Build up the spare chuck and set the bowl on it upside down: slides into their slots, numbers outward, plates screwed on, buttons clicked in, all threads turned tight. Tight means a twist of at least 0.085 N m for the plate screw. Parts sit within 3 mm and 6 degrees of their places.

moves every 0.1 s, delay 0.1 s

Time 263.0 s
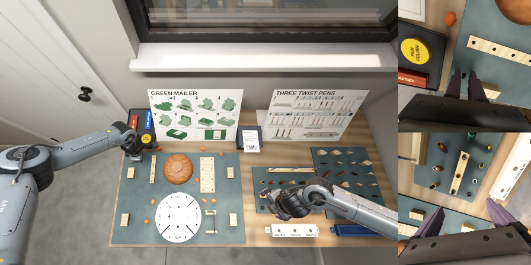C569 R571710249500600500551500414094e632604220 L421734303486599498511500401020e397611266 E500569

L499508500500500500480
hold
hold
hold
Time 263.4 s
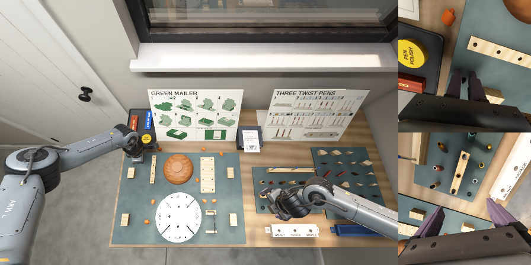C569 R571710249500600500551500414094e632605220 L421736303486599499511500401020e398612266 E500569

hold
hold
L501501500
L502495499
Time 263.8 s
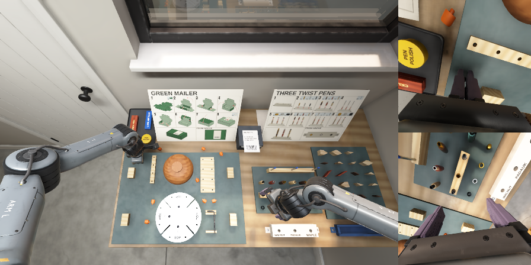C569 R571710249500600500551500414094e632605220 L421736303486599499511500401009e398612266 E500569

L505488496502499498500
L514483485505497492500
L526482472509494486500
L537482461512492481500
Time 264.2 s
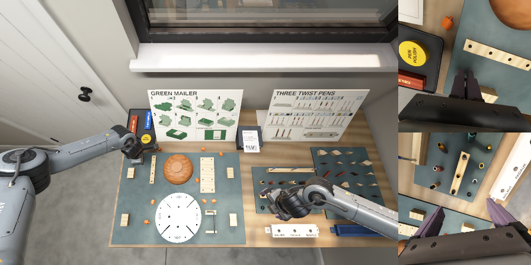C569 R571709249500600500551500414094e632604220 L425731298494600504515505401009e386608260 E500569

L544483456513491477500
L546482454513491476500
L546482454512491475500
L546481453512491474500
